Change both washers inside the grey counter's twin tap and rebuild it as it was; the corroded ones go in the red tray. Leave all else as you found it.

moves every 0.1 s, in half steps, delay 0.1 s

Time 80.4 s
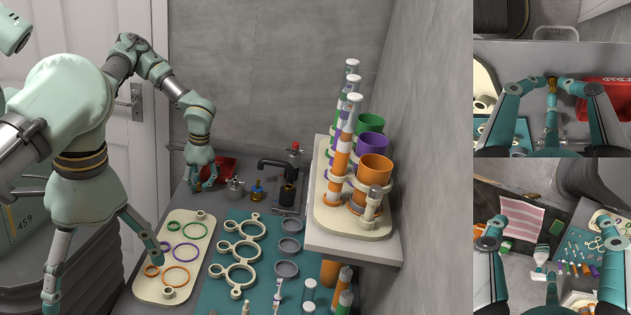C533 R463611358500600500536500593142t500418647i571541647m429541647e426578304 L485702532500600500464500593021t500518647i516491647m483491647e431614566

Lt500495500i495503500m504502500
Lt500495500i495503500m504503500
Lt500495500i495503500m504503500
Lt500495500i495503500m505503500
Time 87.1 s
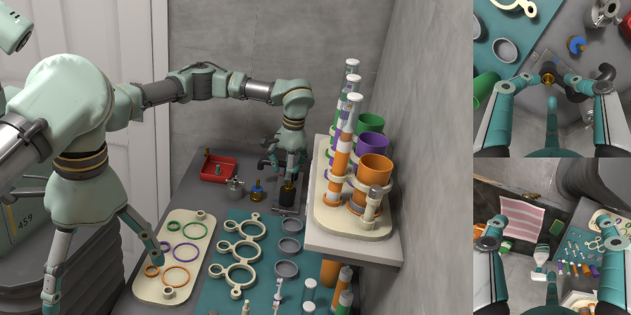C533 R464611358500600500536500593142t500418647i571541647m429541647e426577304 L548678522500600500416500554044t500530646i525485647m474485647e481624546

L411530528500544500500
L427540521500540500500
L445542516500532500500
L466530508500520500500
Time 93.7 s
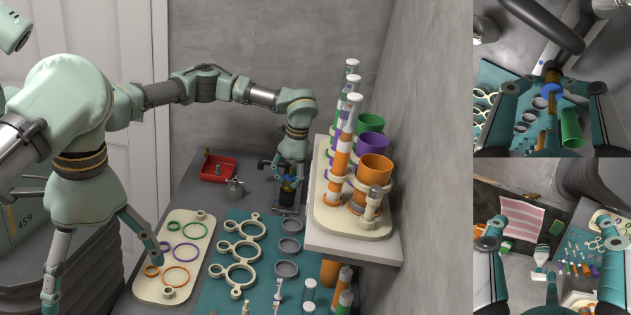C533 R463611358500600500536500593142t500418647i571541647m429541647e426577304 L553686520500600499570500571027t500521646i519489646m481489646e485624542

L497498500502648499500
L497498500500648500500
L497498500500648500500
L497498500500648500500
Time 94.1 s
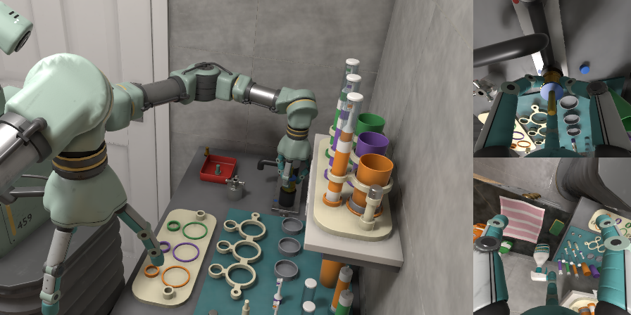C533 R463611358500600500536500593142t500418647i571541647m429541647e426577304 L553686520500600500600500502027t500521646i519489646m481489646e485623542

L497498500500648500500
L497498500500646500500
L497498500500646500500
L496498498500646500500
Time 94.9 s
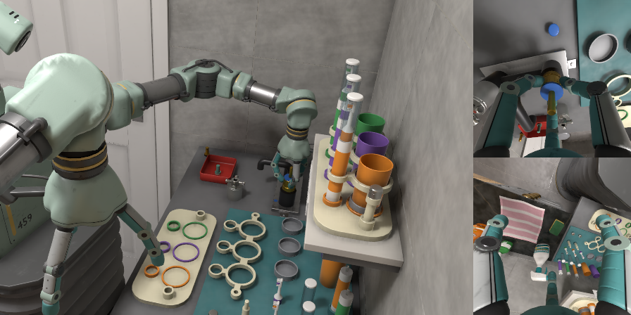C533 R463611358500600500536500593142t500418647i571541647m429541647e426577304 L552686520500600500504500400027t500521646i519489646m481489646e485620542

L496498498500644500500
L496498498500630500500
L498498497500608500500
L498498497500572500500
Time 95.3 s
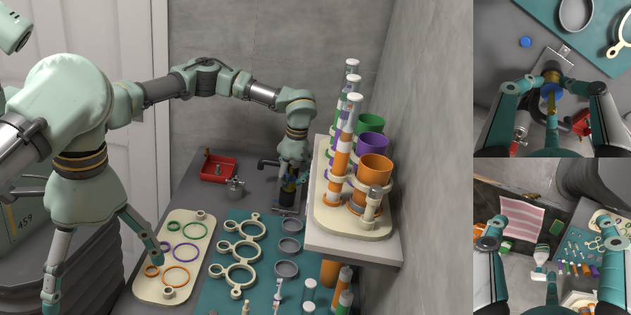C533 R463611358500600500536500593142t500418647i571541647m429541647e425577304 L552686521500600500434500425027t500521645i519489646m481489646e485619543

L498498497500540500500
hold
hold
hold
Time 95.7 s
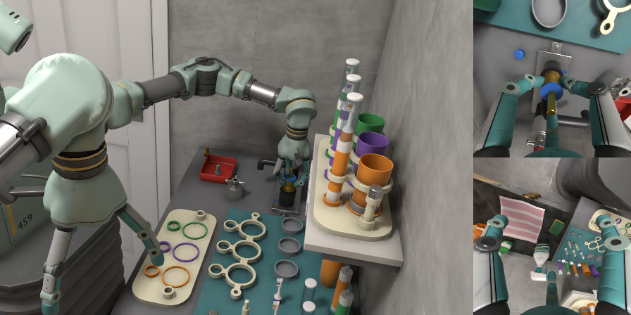C533 R463611358500600500536500593142t500418647i571541647m429541647e425577304 L552686521500600500414500449027t500521645i519489646m481489646e485619542

hold
Lt500485493i480512489m520509490
L498496497t500495498i493504497m507503497
Lt500501500i501500500m499500500
L498496497500496500500t500502500i502499500m499499500
L496496498500474500500t500503500i503499500m498499500
L496496498500444500500t500504500i503498500m497499500
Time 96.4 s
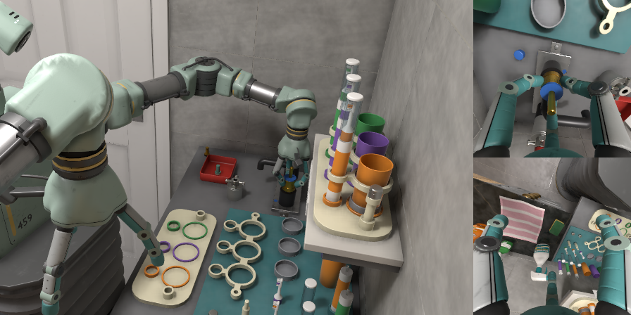C533 R463611358500600500536500593142t500418647i571541647m429541647e425577304 L552686520500600500414500449032t500523646i521488646m479488646e485619542

L496496498500408500500t500506500i505497500m496498500
L497496500500380500500t500505501i504498500m496498500
L497496500500362500500
L497496500500354500500
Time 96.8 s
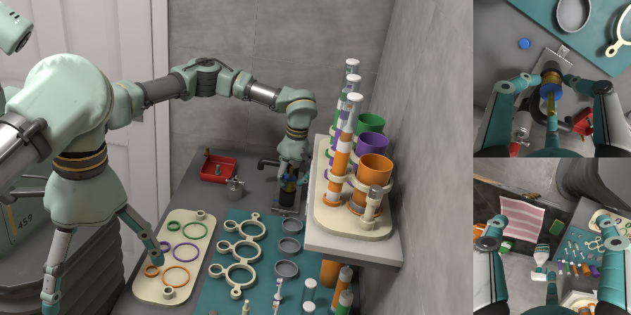C533 R463611358500600500536500593142t500418647i571541647m429541647e425577304 L552686520500600500445500416042t500529646i525485646m475486646e485619542

L497496500500352500500
L497498500500352500500
L497496500500350500500
L497498500500350500500e505504496
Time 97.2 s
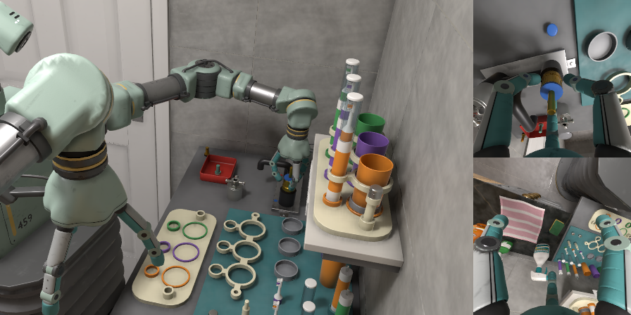C533 R463611358500600500536500593142t500418647i571541647m429541647e425577304 L552686520500600500510500401044t500530647i526485646m474485646e485621542

L496496498500350500500
L496496498502350499500
L496496498502352499500
L496496498502352499500
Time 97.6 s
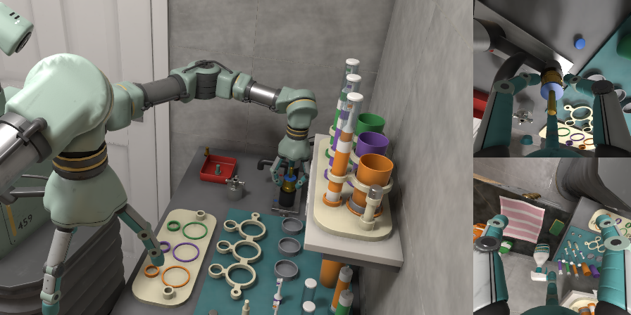C533 R463611358500600500536500593142t500418647i571541647m429541647e425577304 L552686520500600500584500446044t500530647i526485646m474485646e485621542

L497496500500350500500
L497496500500350500500
L497498500500350500500
L497496500500350500500
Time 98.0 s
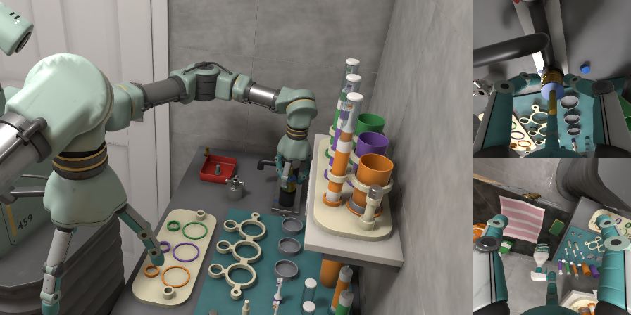C533 R463611358500600500536500593142t500418647i571541647m429541647e425577304 L552686520500600500598500521044t500530647i526485646m474485646e485623543

L497496500500350500500
L498496497500350500500
L496498498500352500500
L498496497500352500500
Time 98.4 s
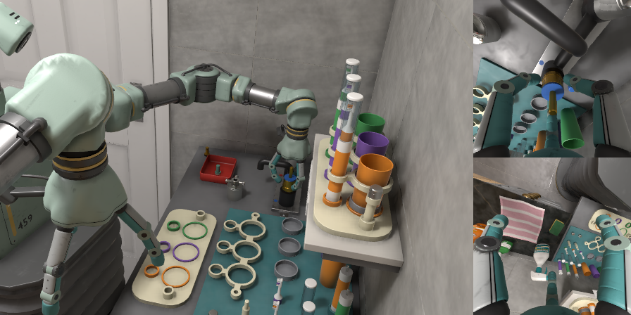C533 R463611358500600500536500593142t500418647i571541647m429541647e425577304 L552686520500600500562500579044t500530647i526485646m474485646e485624543

L497496500500352500500e502506496
L497496500500350500500t500496500i497502500m503502500
L497496500500350500500t500495500i496502500m504502500
L497496500500354500500t500495500i496502500
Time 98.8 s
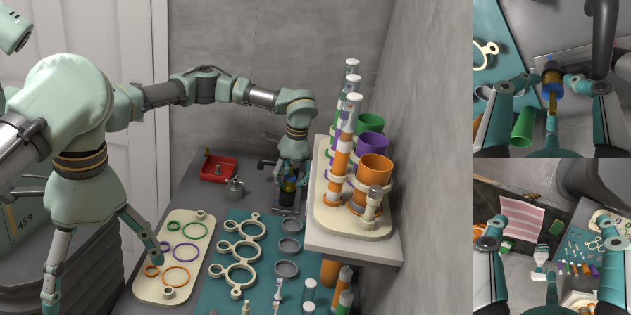C533 R463611358500600500536500593142t500418647i571541647m429541647e425577304 L552686520500600500478500598041t500528647i525486646m475486646e485625542

L496498498500372500500t500495500i496502500m504502500
L497496500500398500500t500495500i496502500m504502500
L496498498500434500500t500499500i496502500m504502500
L498496497t500501500i496502500m501501500
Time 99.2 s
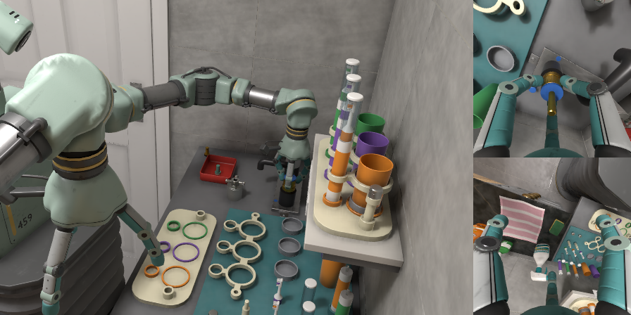C533 R463611358500600500536500593142t500418647i571541647m429541647e425577304 L552686520500600500423500563031t500523647i520488647m479488647e485627542

Lt500495498i494503498m505504498
L497496500500500500500t500486494i485508492m515510492
L497498500500526500500t500478490i476512485m525515485
L497496500500556500500t500478489i474513483m526516483
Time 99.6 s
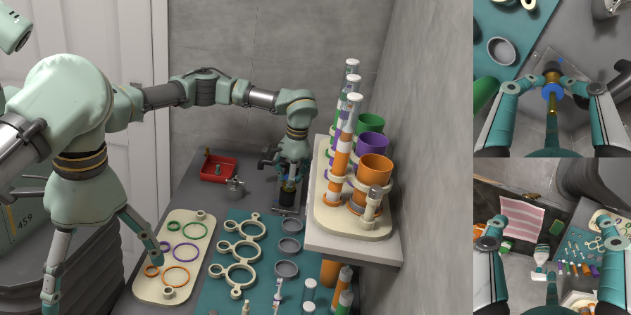C533 R463611358500600500536500593142t500418647i571541647m429541647e425577304 L552686520500600500417500556028t500521646i519491646m480488646e485627542

L497496500502592499500i475513484m526515484
L497496500502620499500
L499496498500638500500i476513485
L499496498500648500500
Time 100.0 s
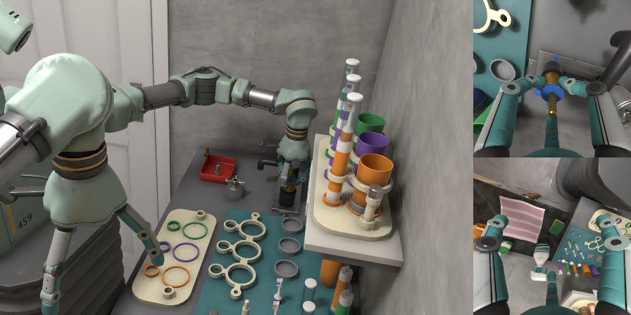C533 R463611358500600500536500593142t500418647i571541647m429541647e425577304 L552686520500600500443500582026t500520646i518491645m481488646e485626542

L499496498500650500500
L499494498500652500500
L498496497500652500500
L498496497500652500500
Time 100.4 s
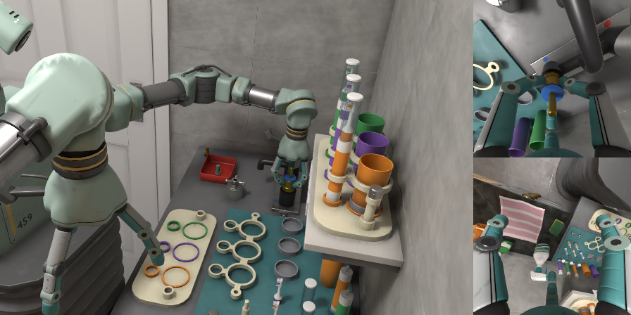C533 R463611358500600500536500593142t500418647i571541647m429541647e426577304 L552686521500600500527500596026t500520646i518491646m481488646e485625542

L498496497500652500500i475512485
L496494495498652501500
L496494495498652501500
L496496495498652501500
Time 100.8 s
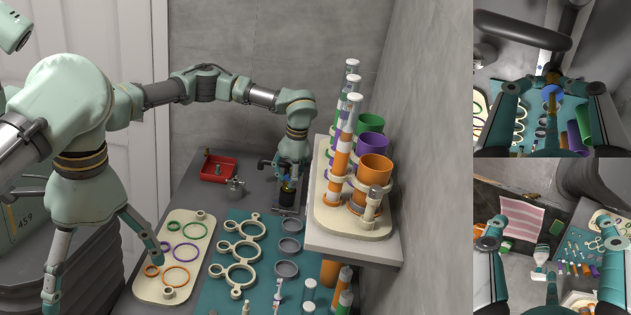C533 R464611358500600500536500593142t500418647i571541647m429541647e425577304 L552686521500600500588500547026t500521646i518491646m481488646e485624543

L495496494500652500500
L495496494500652500500
L494494495500650500500e505488496
Re502500503 L494494495500650500500e506486495
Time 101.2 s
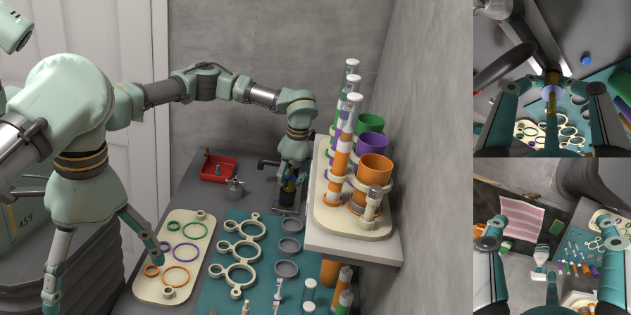C533 R464611358500600500536500593142t500418647i571541647m429541647e425577304 L553686521500600500595500470026t500520646i518491646m481488646e485623542

L494494495500650500500i475511485
L494496495498652501500
L492496496498652501500
L493496498498652501500
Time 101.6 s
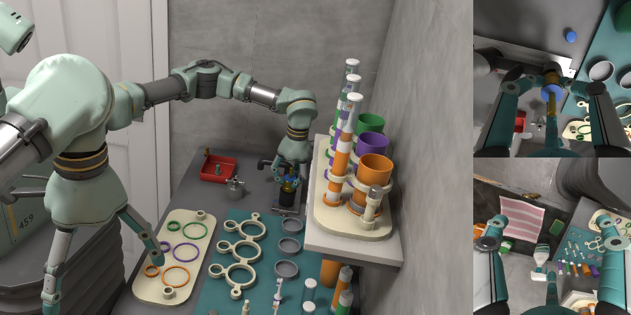C533 R464611358500600500536500593142t500418647i571541647m429541647e425577304 L553686520500600500545500411026t500520646i518491646m481488646e485621542

L493494498500652500500
L493494498500652500500
L492496499500652500500
L493496500500646500500t500485493i480508490m520512489
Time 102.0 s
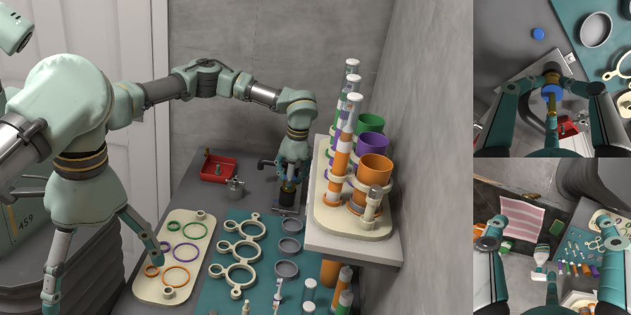C533 R464611358500600500536500593142t500418647i571541647m429541647e425577304 L553687520500600500467500406026t500520646i518491646m481488646e485620542

L493494500500622500500t500495498i493503497m507504497
L494494499500590500500t500501500i501500500m499500500
L496496501500554500500t500502500i502499500m498499500
L496496501t500503500i502499500m498499500
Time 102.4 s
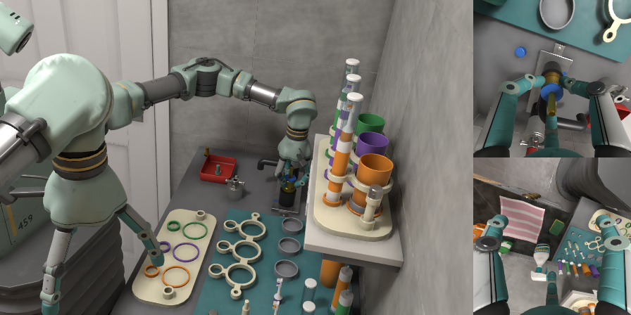C533 R463611358500600500536500593142t500418647i571541647m429541647e425577304 L553686520500600500418500443030t500522646i520489646m479487646e485619542

Lt500504500i503499500m497498500
Lt500507500i505497500m496498500
Li505496500
Li503497500
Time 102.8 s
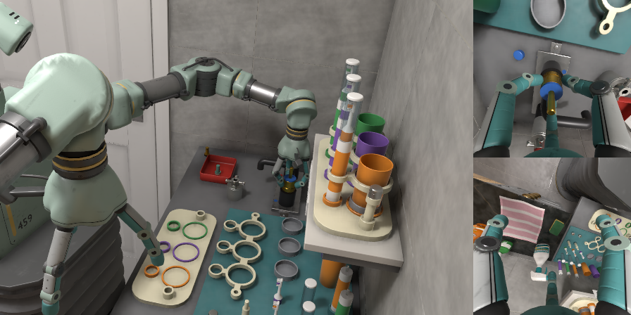C533 R463611358500600500536500593142t500418647i571541647m429541647e425577304 L552686520500600500414500450039t500528646i524487646m476485646e485619542

L496496498500496500500
L496496498500474500500m499500500
L496496498500446500500
L497496500502408499500
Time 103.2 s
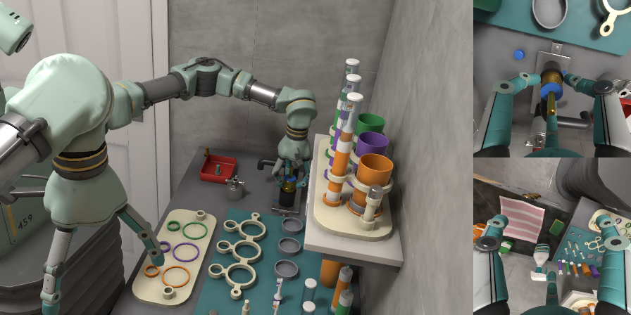C533 R463611358500600500536500593142t500418647i571541647m429541647e425577304 L552686520500600500417500445044t500530646i526485646m475485646e485619542

L497496500502380499500
L497498500500362500500
L497496500500356500500
L497496500500352500500
